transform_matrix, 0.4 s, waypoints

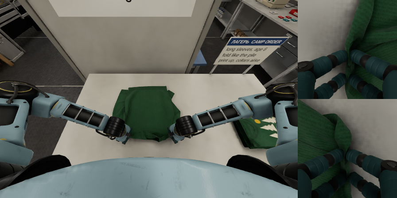R 263 -149 25, 8 0 -100, -92 -38 -7, 0, tips 19 -10 129, 19 5 128, -19 8 129, -19 -8 129. L 259 137 24, 8 0 -100, 93 -37 7, 0, tips 19 10 129, 19 -6 128, -19 -8 129, -19 8 129. Base. Head 0 57. Camera 123 0 637, 54 0 -84, 0 -100 0
right matrix: 0.382 -0.921 0.080 0.263 -0.924 -0.383 0.002 -0.149 0.028 -0.075 -0.997 0.025; gripper: 0.000; thumb: 0.019 -0.010 0.129; index: 0.019 0.005 0.128; middle: -0.019 0.008 0.129; ring: -0.019 -0.008 0.129
left matrix: 0.365 0.928 0.078 0.259 0.930 -0.366 0.003 0.137 0.031 0.072 -0.997 0.024; gripper: 0.000; thumb: 0.019 0.010 0.129; index: 0.019 -0.006 0.128; middle: -0.019 -0.008 0.129; ring: -0.019 0.008 0.129
base: 0.000 0.000 0.000
head: 0.000 1.000

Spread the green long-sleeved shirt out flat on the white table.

right matrix: 0.382 -0.923 0.036 0.259 -0.924 -0.382 0.002 -0.150 0.011 -0.034 -0.999 0.023; thumb: 0.019 0.002 0.124; index: 0.019 -0.011 0.119; middle: -0.019 -0.011 0.119; ring: -0.019 0.012 0.118
left matrix: 0.366 0.930 0.036 0.254 0.930 -0.366 0.002 0.139 0.015 0.032 -0.999 0.023; thumb: 0.019 -0.004 0.122; index: 0.019 0.015 0.116; middle: -0.019 0.014 0.116; ring: -0.019 -0.014 0.117
